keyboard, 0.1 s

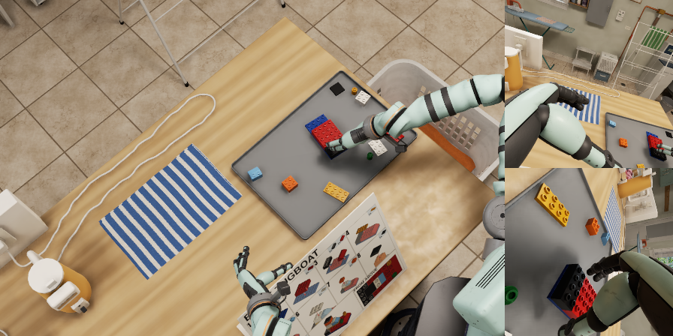R 130 1643 775, -16 90 42, -93 1 -38, 74, tips 12 -4 104, 18 83 105, 3 83 105. L -72 1339 367, 43 53 73, 90 -19 -39, 81, tips 13 10 103, 18 -89 104, 3 -90 105. Base. Camera 1701, -7 92 39, 100 8 0

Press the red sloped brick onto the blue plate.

R> d12 r4 w4 e7 x1
